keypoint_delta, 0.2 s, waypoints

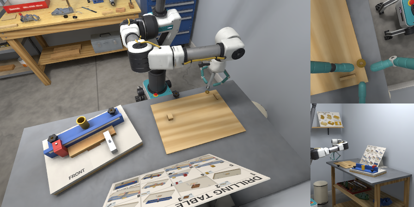R 289 616 574, 0 100 0, 49 0 87, 36, tips 0 -24 168, 21 12 167, -21 12 167. Base. Camera 654, -2 79 61, 100 2 0

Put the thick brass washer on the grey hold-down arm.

R500520498499500497503500505t500499500i501500500m499500500 B500500500
